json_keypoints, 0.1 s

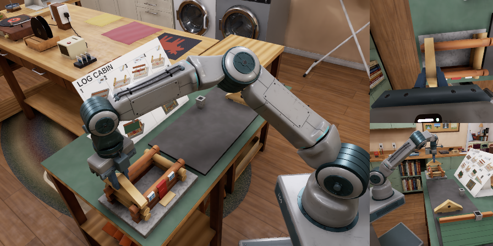R 647 -22 135, 0 0 -100, -64 -77 0, 23. Camera 457 456 721, 1 -77 -64, -100 4 -6
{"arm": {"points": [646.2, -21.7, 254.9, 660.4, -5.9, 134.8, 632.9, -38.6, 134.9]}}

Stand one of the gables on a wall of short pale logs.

{"arm": {"points": [645.9, -22.6, 243.7, 652.8, -15.5, 123.7, 639.9, -30.8, 123.8]}}
